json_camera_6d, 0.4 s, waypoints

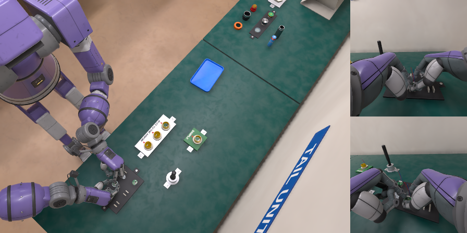R -248 277 1057, 33 -21 92, 82 54 -17, 7, tips 16 30 124, 15 60 126, 7 45 64, -10 43 56. L -246 258 1050, 0 86 50, -92 -19 33, 0, tips 21 -44 81, 17 -48 124, 6 -43 75, -10 -40 66. Base. Camera 1128, 5 -37 -93
{"right": {"position": [-0.248, 0.277, 1.057], "rotation": [0.465, -0.812, -0.352, 0.821, 0.545, -0.171], "gripper": 0.007, "thumb": [0.016, 0.030, 0.124], "index": [0.015, 0.060, 0.126], "middle": [0.007, 0.045, 0.064], "ring": [-0.010, 0.043, 0.056]}, "left": {"position": [-0.246, 0.258, 1.050], "rotation": [-0.384, 0.464, -0.798, -0.923, -0.193, 0.332], "gripper": 0.000, "thumb": [0.021, -0.044, 0.081], "index": [0.017, -0.048, 0.124], "middle": [0.006, -0.043, 0.075], "ring": [-0.010, -0.040, 0.066]}, "base": [0.000, 0.000, 0.000]}

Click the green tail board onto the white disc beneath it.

{"right": {"position": [-0.248, 0.277, 1.057], "rotation": [0.465, -0.812, -0.352, 0.821, 0.544, -0.171], "gripper": 0.000, "thumb": [0.017, 0.038, 0.122], "index": [0.016, 0.052, 0.124], "middle": [0.007, 0.045, 0.064], "ring": [-0.010, 0.043, 0.056]}, "left": {"position": [-0.249, 0.263, 1.056], "rotation": [-0.384, 0.464, -0.798, -0.923, -0.193, 0.332], "gripper": 0.000, "thumb": [0.021, -0.044, 0.081], "index": [0.017, -0.048, 0.124], "middle": [0.006, -0.043, 0.075], "ring": [-0.010, -0.040, 0.066]}, "base": [0.000, 0.000, 0.000]}
